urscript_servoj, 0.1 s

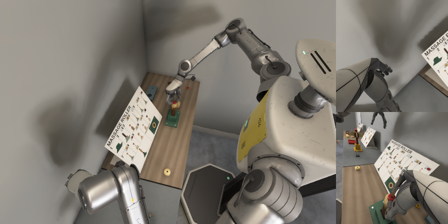R joints 66 75 -100 103 -43 24 134, 510 -219 178, -26 21 -94, 64 77 -1, 11, tips 17 31 122, 18 69 123, 7 48 73, -11 44 65. L joints 23 53 -2 126 48 -98 36, 582 398 340, 0 0 -100, -100 0 0, 104, tips 9 10 133, 25 -112 135, 7 -113 135, -11 -113 131. Torso joints 839. Base. Camera 302 432 982, 21 -56 -80, -91 -40 4
servoj([1.1484, 1.3063, -1.7435, 1.7911, -0.7427, 0.4251, 2.3400]) # right
rq_move(228) # right
set_thumb([0.017, 0.031, 0.122]) # right
set_index([0.018, 0.069, 0.123]) # right
set_middle([0.007, 0.048, 0.073]) # right
set_ring([-0.011, 0.044, 0.065]) # right
servoj([0.4014, 0.9309, -0.0406, 2.2048, 0.8320, -1.7053, 0.6221]) # left
rq_move(0) # left
set_thumb([0.009, 0.010, 0.133]) # left
set_index([0.025, -0.112, 0.135]) # left
set_middle([0.007, -0.113, 0.135]) # left
set_ring([-0.011, -0.113, 0.131]) # left
set_torso([0.839])
set_base([0.000, 0.000, 0.0000])

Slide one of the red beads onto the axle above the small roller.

rq_move(225) # right
set_thumb([0.016, 0.030, 0.122]) # right
set_index([0.018, 0.070, 0.123]) # right
set_base([0.000, 0.000, 0.0002])
